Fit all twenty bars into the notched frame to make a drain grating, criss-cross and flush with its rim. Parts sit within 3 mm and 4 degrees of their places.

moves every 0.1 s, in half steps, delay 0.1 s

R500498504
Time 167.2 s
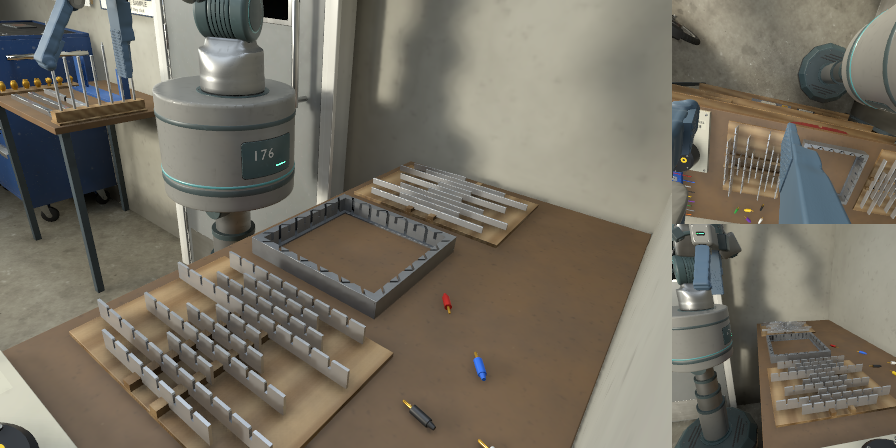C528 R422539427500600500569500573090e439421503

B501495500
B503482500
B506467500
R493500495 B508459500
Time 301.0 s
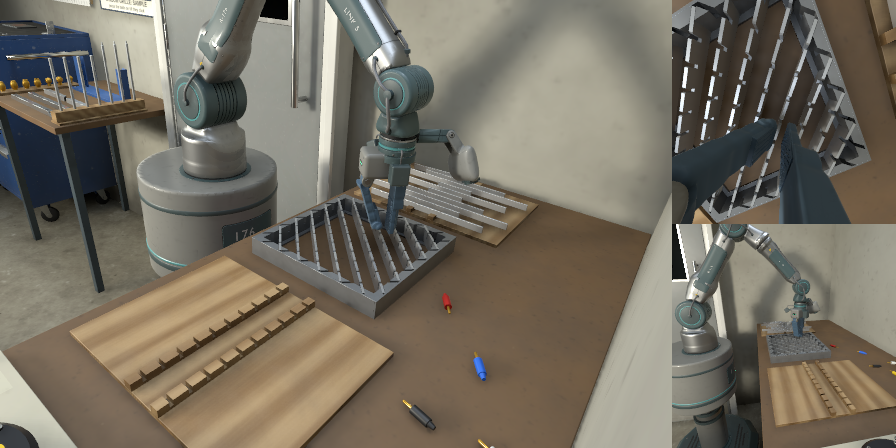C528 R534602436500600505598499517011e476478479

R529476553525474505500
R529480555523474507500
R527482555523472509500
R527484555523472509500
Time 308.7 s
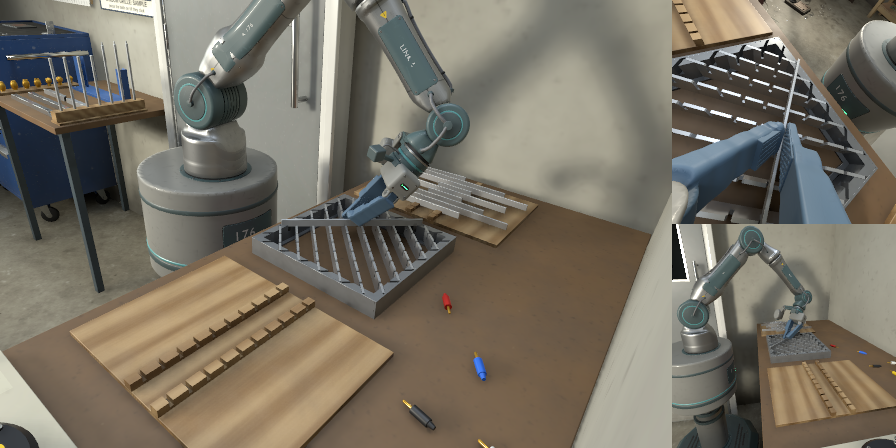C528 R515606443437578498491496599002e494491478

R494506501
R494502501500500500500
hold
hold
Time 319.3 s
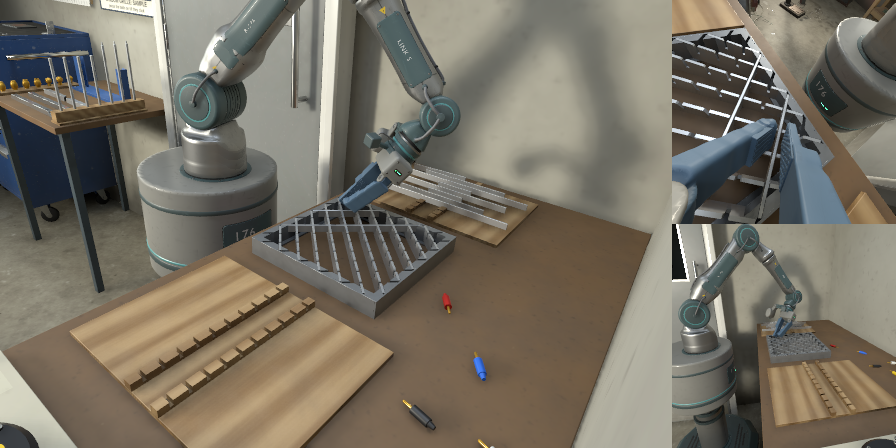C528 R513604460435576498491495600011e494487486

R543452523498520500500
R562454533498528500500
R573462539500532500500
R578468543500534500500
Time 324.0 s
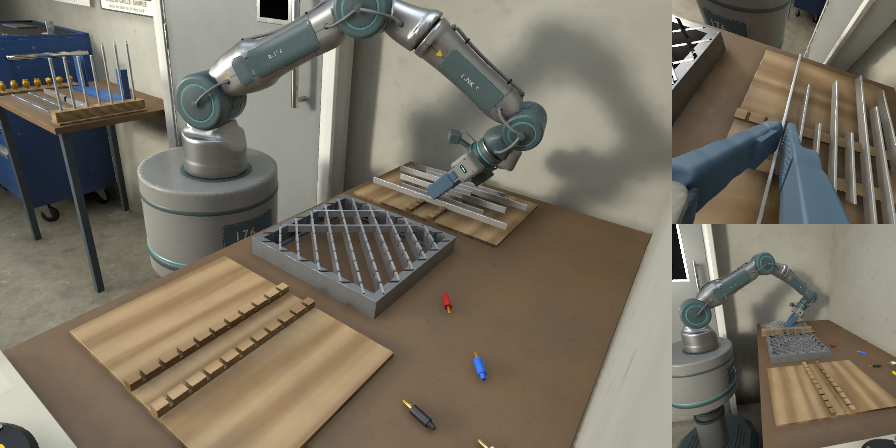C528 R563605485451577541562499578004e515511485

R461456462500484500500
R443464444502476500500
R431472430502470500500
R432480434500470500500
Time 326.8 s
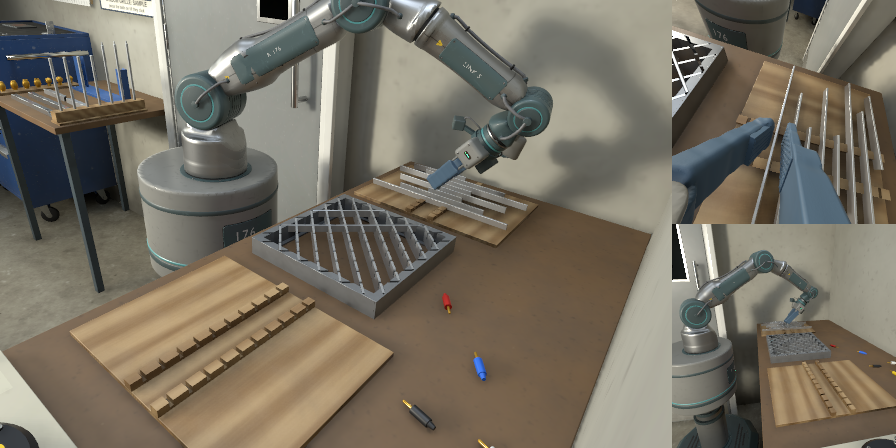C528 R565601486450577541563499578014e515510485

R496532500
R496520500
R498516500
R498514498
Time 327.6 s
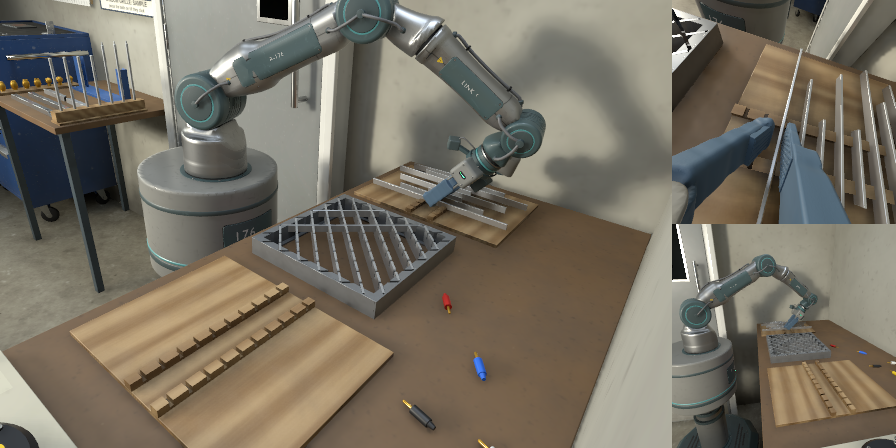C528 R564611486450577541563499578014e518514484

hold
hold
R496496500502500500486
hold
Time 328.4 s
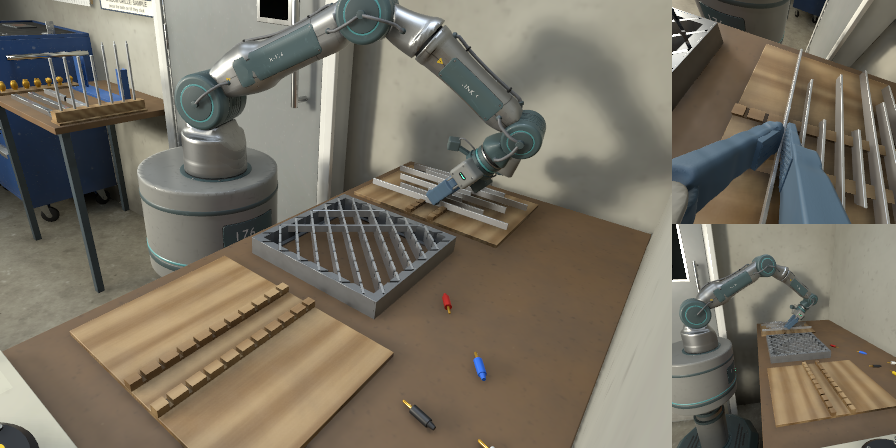C528 R564611486451576542563499578003e518514484

R498468500
R491452495500498498500
R484446486500494500500
R466452468500486500500
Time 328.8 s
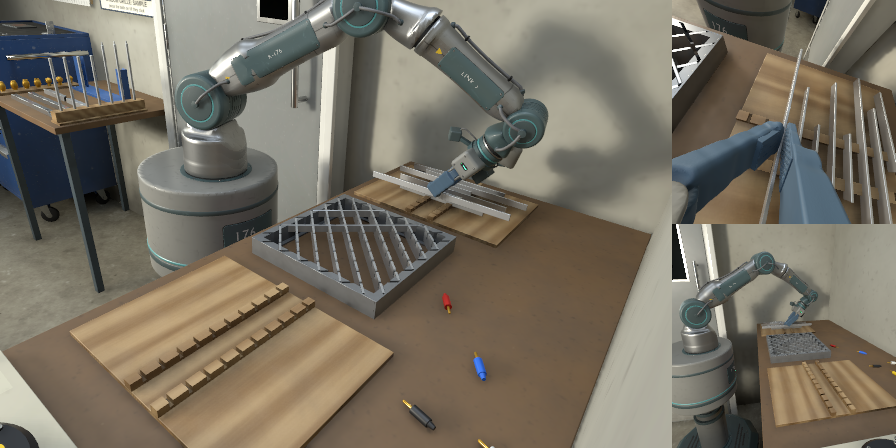C528 R563604485451577541562498578003e516511484

R447462448500478500500
R432468434502472500500
R427476428502468500500
R424482425500466500500
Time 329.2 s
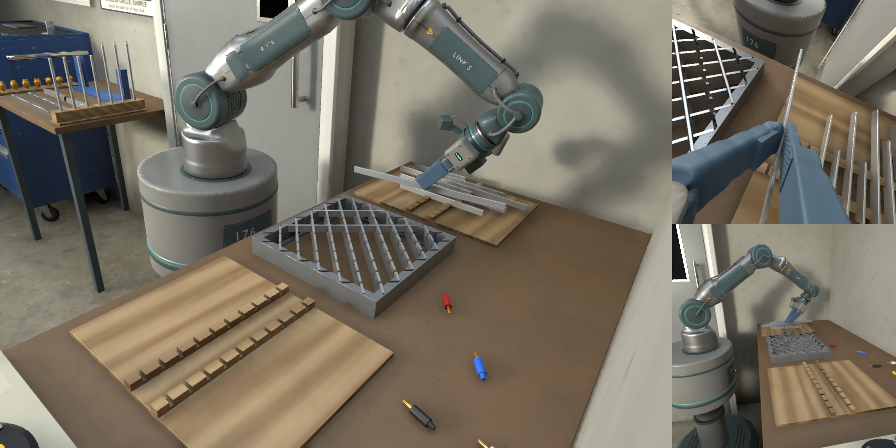C528 R552597473445577533548497588003e510504483

R424488425500464500500
R424492423500464502500
R426496422500466502500
R426500422502466500500
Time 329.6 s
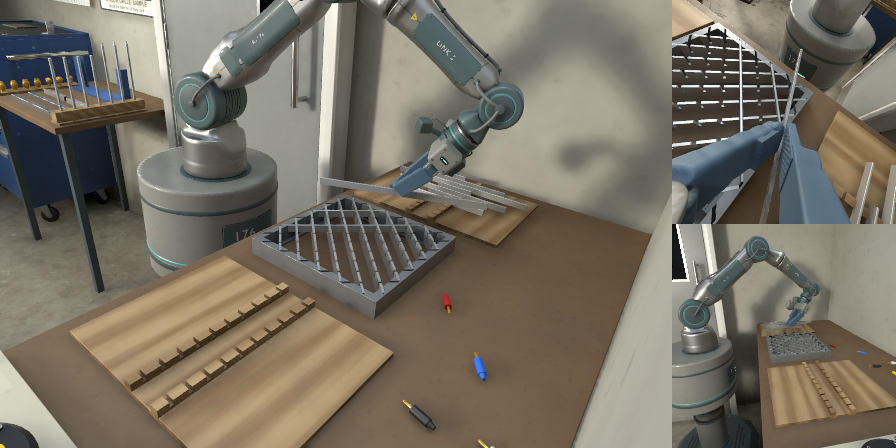C528 R534595455438576516521496598003e501496479

R424504423502466500500
R427512426500468500500
R433520432500468500500
R449528448500476500500
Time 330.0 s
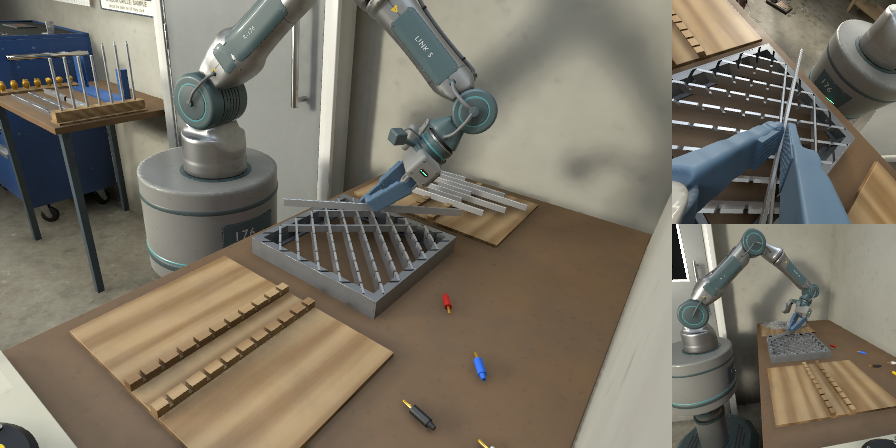C528 R519598440436577502498495600003e495492476

R468532468500486500500
R484524486500492500500
hold
hold
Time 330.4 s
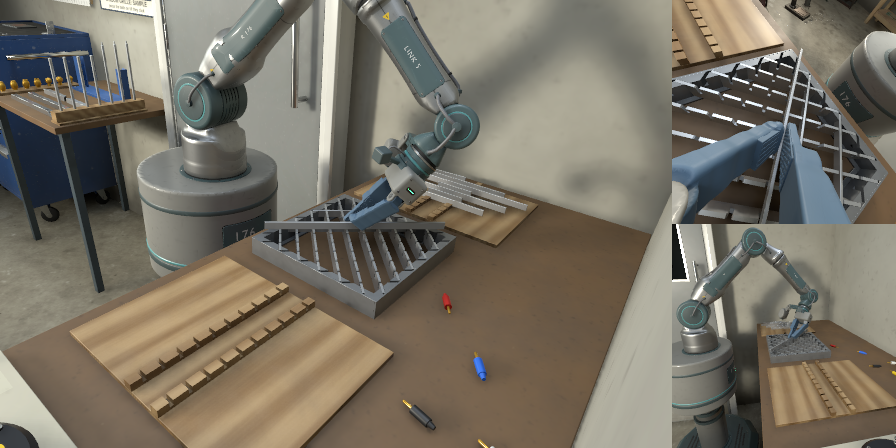C528 R515603435436576498490495599003e495493474

hold
R498498500
R500500500
R502502500500500496500
R502502500
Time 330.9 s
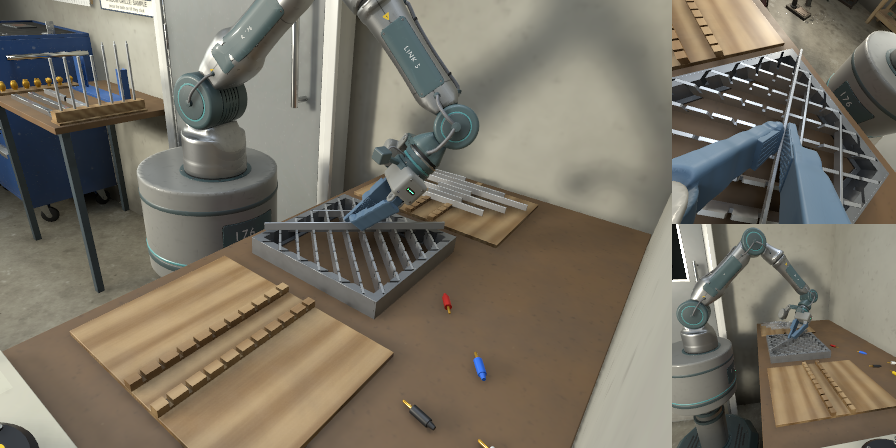C528 R515604435436577498490495599003e495493474

R500502500
R500504500
R498506500
R496504500
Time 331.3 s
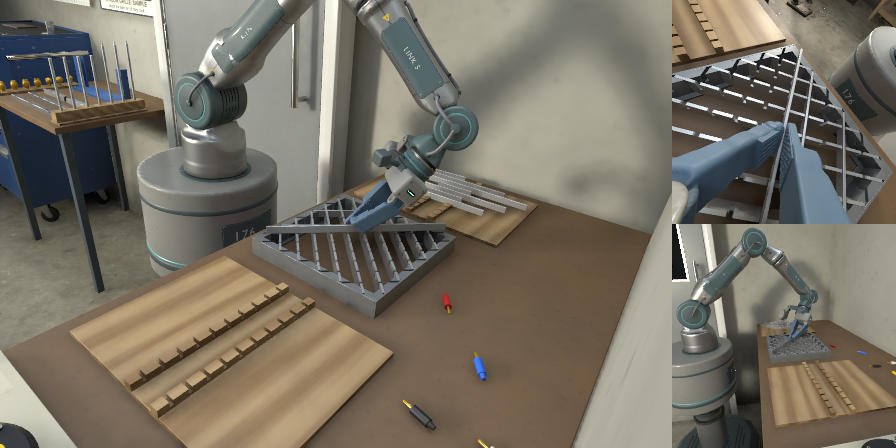C528 R516605435437578498490495599003e495493474

R494502501
R494500501
R496500500498500502500
R498502500
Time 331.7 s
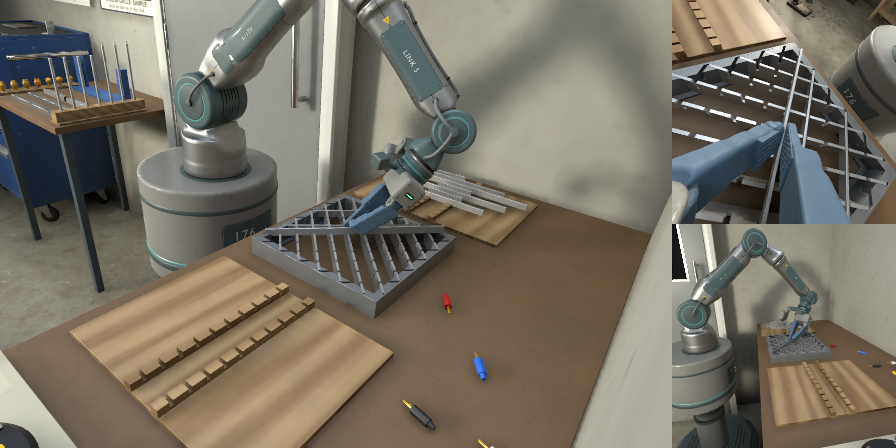C528 R515606435437578498490495599003e495493474

R500506500500500502500
hold
R498500500
hold
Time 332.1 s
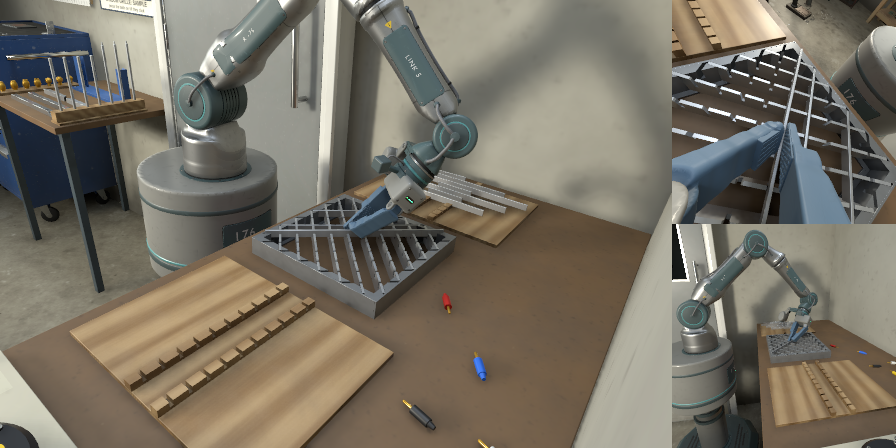C528 R515608435436577497490495599003e496495473

hold
R498498500500500500510
R498498500500500500505
hold
hold
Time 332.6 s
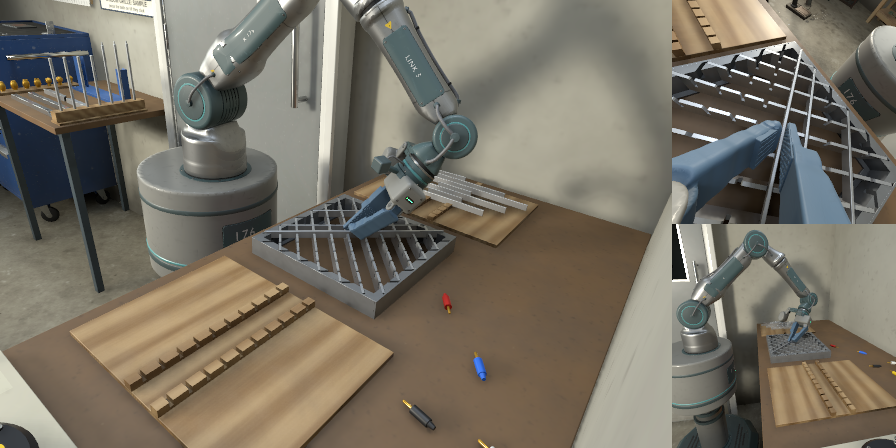C528 R515608435436576497490495599014e497495473

hold
hold
R498496502
R498490504
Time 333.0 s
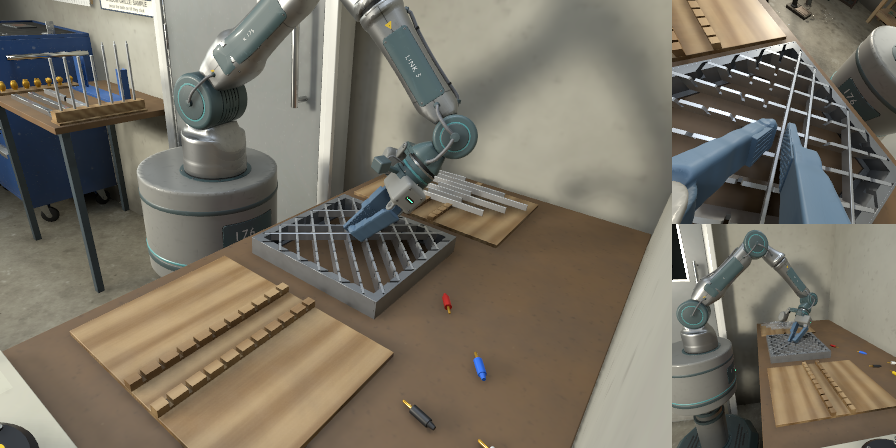C528 R515608435436576497490495599011e497495473

R498476504
R501464506500502500500
R517458520498508500500
R535460538498516500500
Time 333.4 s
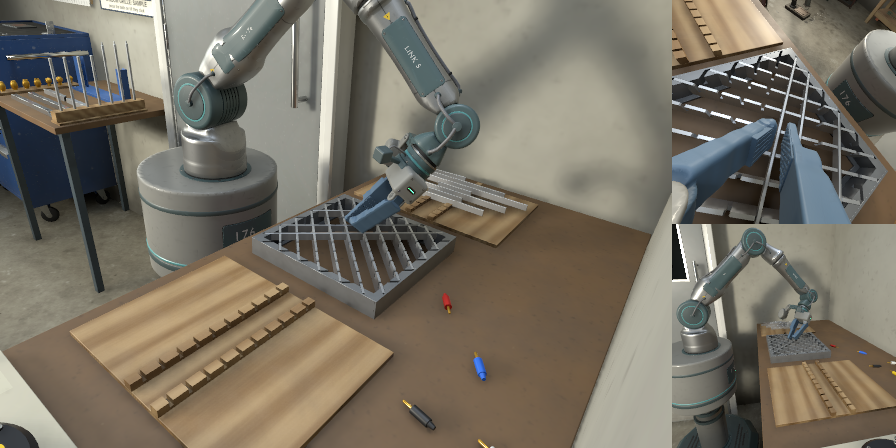C528 R516602437436577498492495600011e495493475

R551468558498524500500
R563476571500528500500
R570484578500530500500
R572490578500532500500
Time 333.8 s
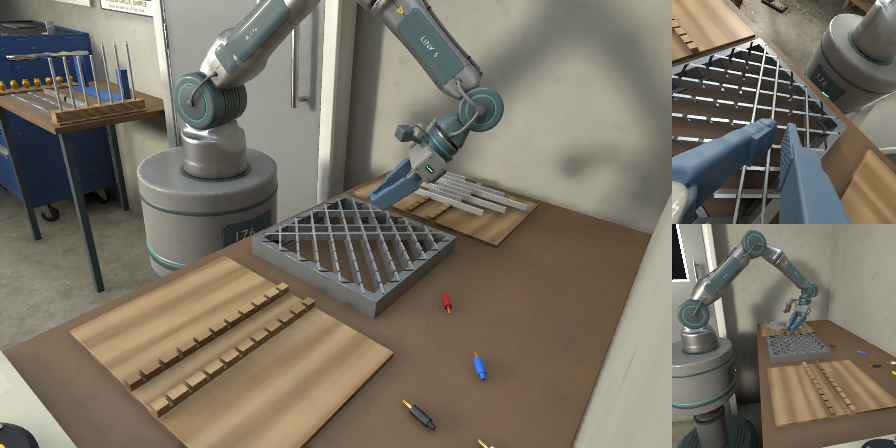C528 R528596449436577508509497600011e498493478

R572494578498532500500
R570496578498532500500
R570500580500532500500
R572502578500532500500
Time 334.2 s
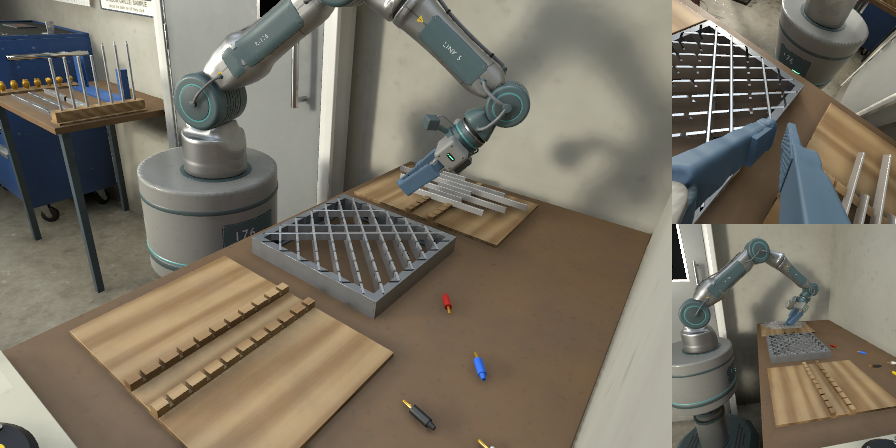C528 R544595466439577521532499595011e505499482

R572508578500532500500
R572512578500532500500
R567520572500530498500
R562526565500528498500
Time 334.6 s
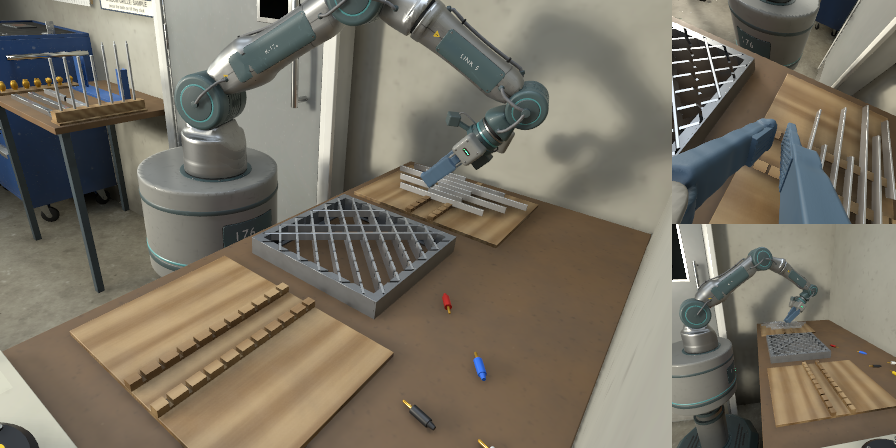C528 R560597482445576534553500585011e513507485

R544532547500520500500
R523534527500512500500
R507522511
R500506504502502498500
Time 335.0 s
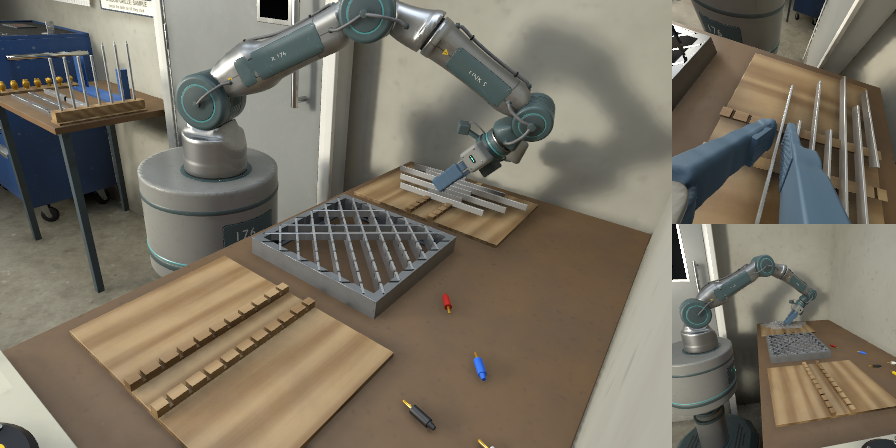C528 R569604491449576540563500578011e519514488

hold
hold
R496504498500500498500
R496510498
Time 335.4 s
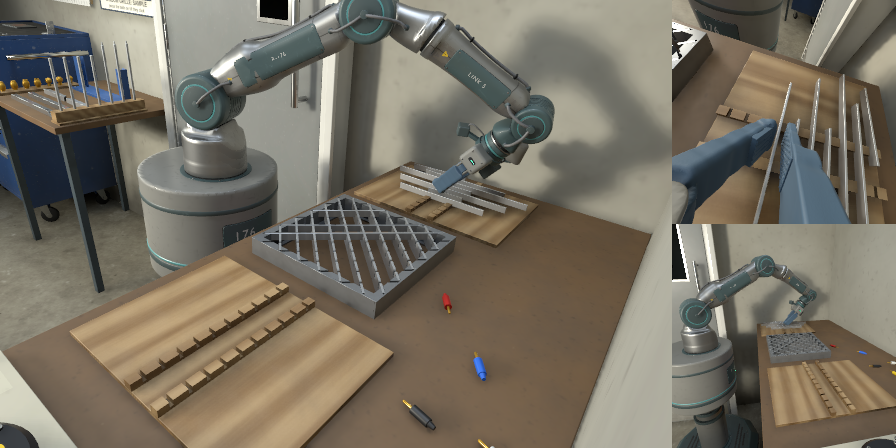C528 R569605491450576541563499578011e519515487

R496512500
R496514500
R496516500
R496516498
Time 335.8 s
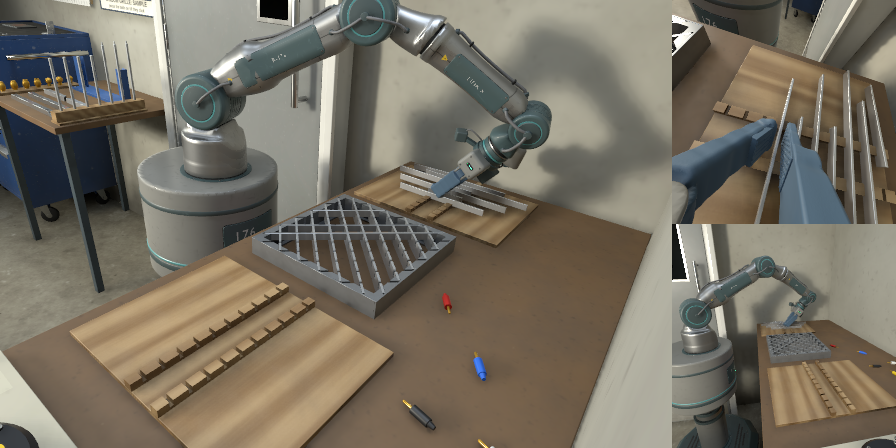C528 R569608491450577541563499578011e519515487

R496512497
R496506497
hold
R496498498
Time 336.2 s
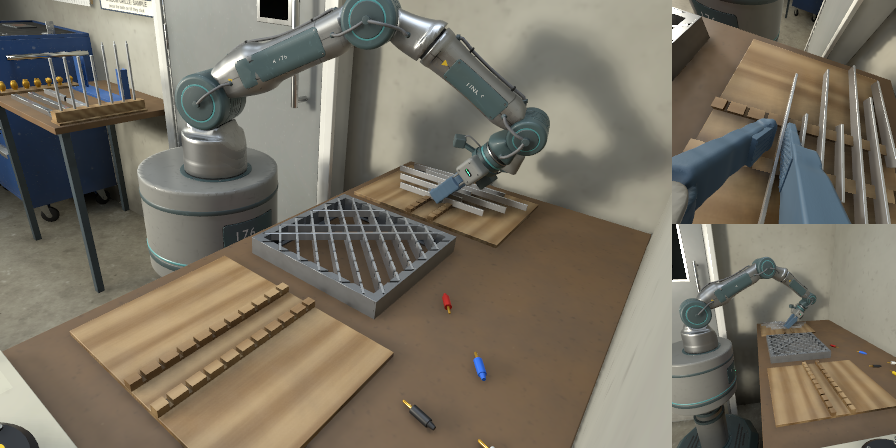C528 R569611491450577541563499578011e520517487

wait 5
R496496500
hold
hold
hold
R496498498500500500489
hold
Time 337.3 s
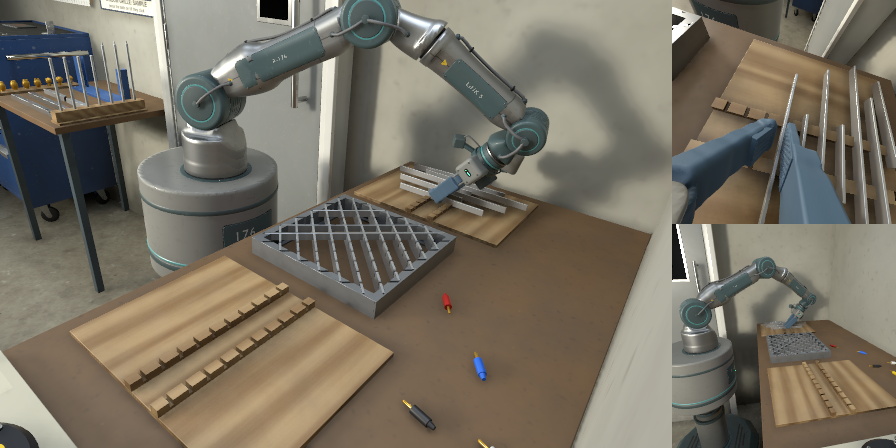C528 R568611491451577541563499578011e520516487

hold
hold
hold
hold
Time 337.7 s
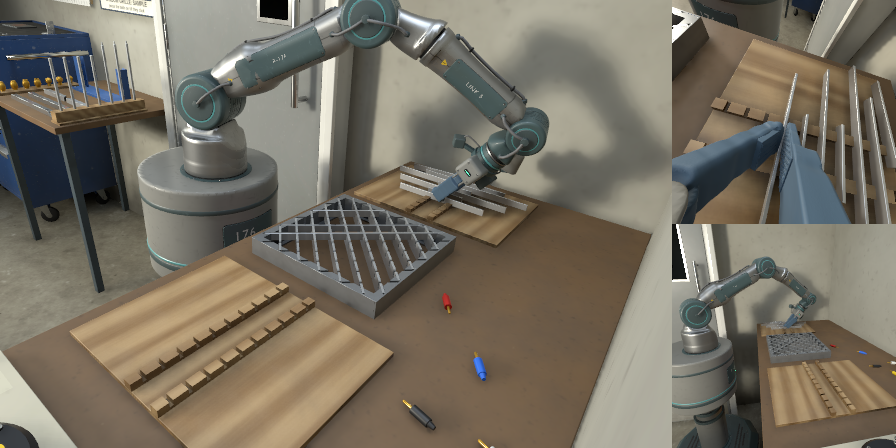C528 R568611491451577541563499578003e520516487

R496486498
R496466498
R489450493500496500500
R478446485500492498500
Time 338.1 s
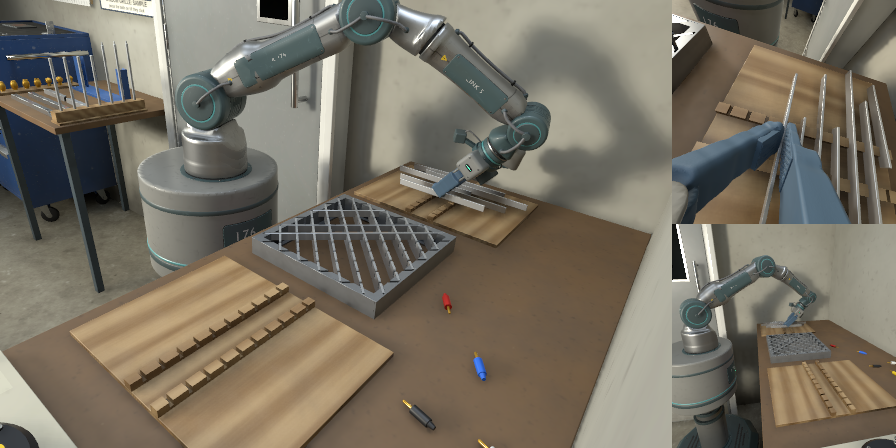C528 R568607490450577541563499578003e519515487

R456450469502484500500
R430458452502472500500
R412470440502466500500
R406478435502462500500
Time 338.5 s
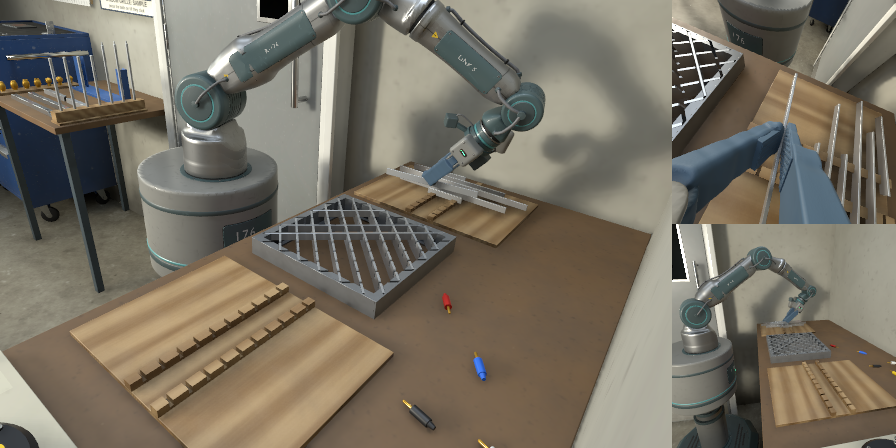C528 R557598483446577534550498586003e513506486

R405484433500462500500
R407490433500462500500
R407496433500460502500
R407500433502460502500
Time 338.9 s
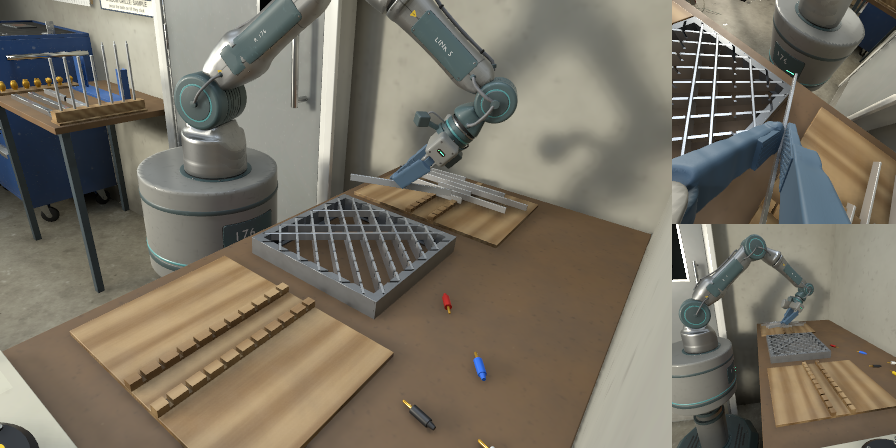C528 R535596467438577516521496598003e501494485

R407508433502462500500
R409516434500464500500
R425526447500470500500
R452534466500478500500
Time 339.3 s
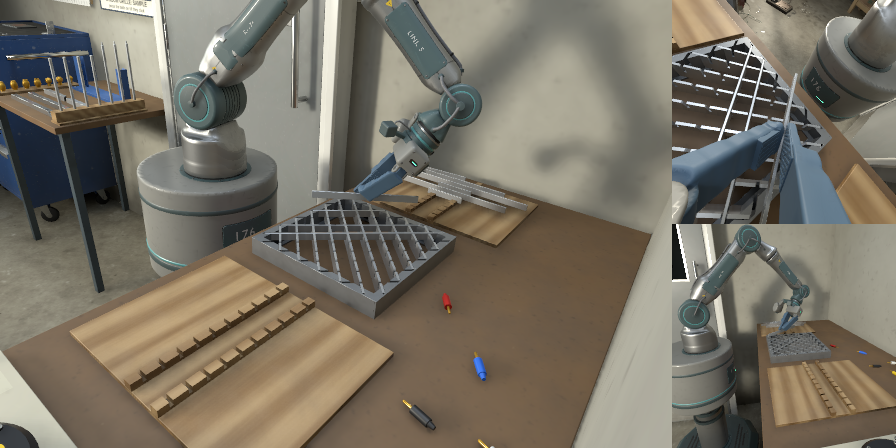C528 R518598455436577503498495600003e494488484

R476530481500488500500
R491514493
R496502498
hold
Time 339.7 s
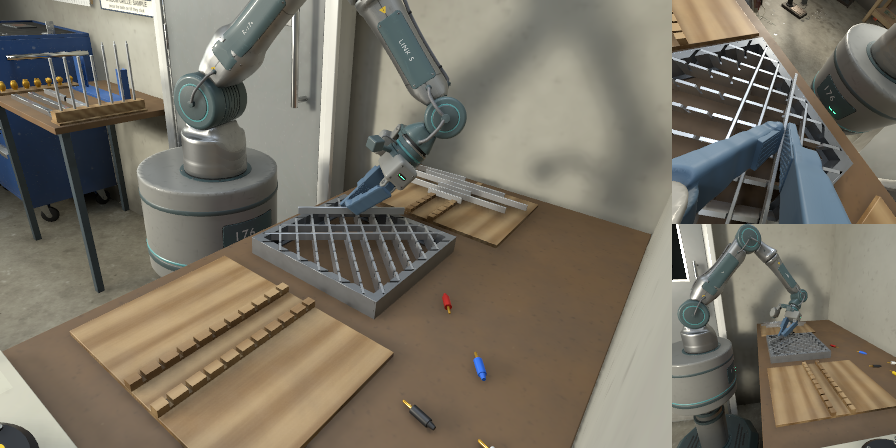C528 R513604451436577498491495599003e494488482

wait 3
R500498502
hold
R498498500
hold
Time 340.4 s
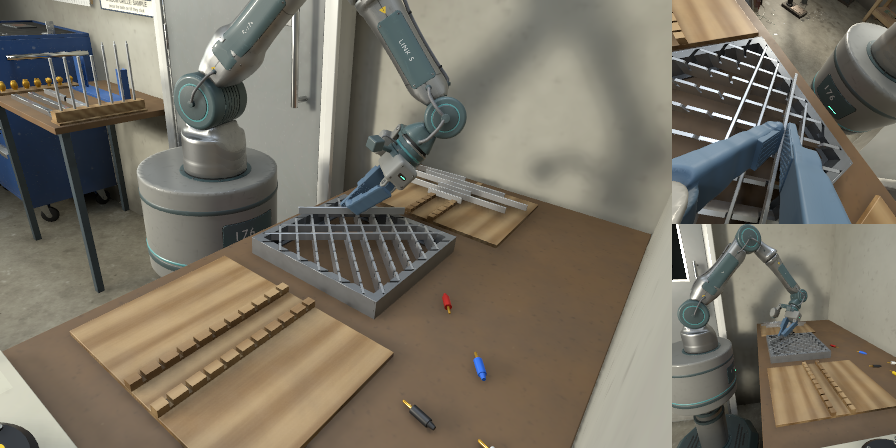C528 R514604451436577498491495599003e494488482

hold
R498498500
R500498500500498498500
R502500500500498496500
R500502500500500496500
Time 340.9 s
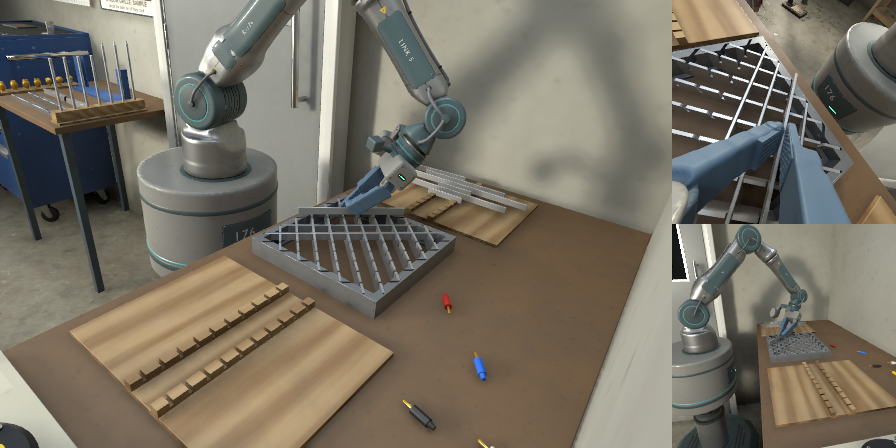C528 R514604451436577498490495599003e494488482

R498504500
R498504500
R498504500
R496502500
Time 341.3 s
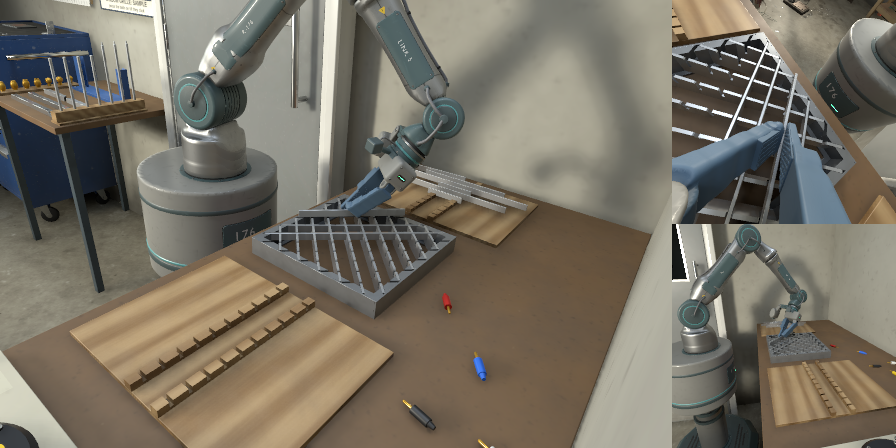C528 R514605451437578497490495599003e494488482

R494502501
R494502499500500502500
R496502500500500504500
R498504500500500504500
